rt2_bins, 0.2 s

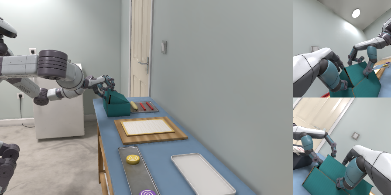R 785 -62 128, 62 13 -77, 76 15 63, 31, tips 21 23 153, 22 95 154, 9 54 93. L 812 26 132, 29 -81 -50, -40 37 -84, 42, tips 20 -23 153, 30 -85 155, 6 -85 154. Base. Camera 459 -1631 531, 35 90 -26, 94 -35 3

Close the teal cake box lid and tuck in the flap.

0 125 128 127 127 134 132 187 128 128 128 128 128 128 128 128 128 125 147 132 130 128 134 174 129 124 128 128 128 128 128 128 128 128 128 128
